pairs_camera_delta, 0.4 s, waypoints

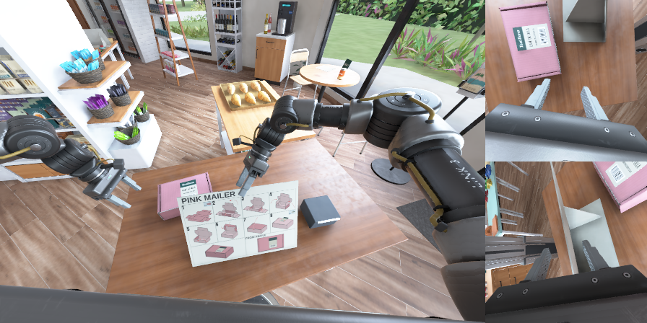R -5 89 548, -46 87 19, -14 -28 95, 61. L -391 123 569, 34 66 67, -7 73 -68, 60. Base. Camera 734, 0 -68 -73

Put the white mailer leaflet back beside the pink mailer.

R: position x=+67 y=-49 z=-30 rotation rx=+0.2 ry=+0.0 rz=+0.0 grip=+16 | L: position x=+1 y=+0 z=+0 | base forward=+0 left=+0 turn_left=+0.0
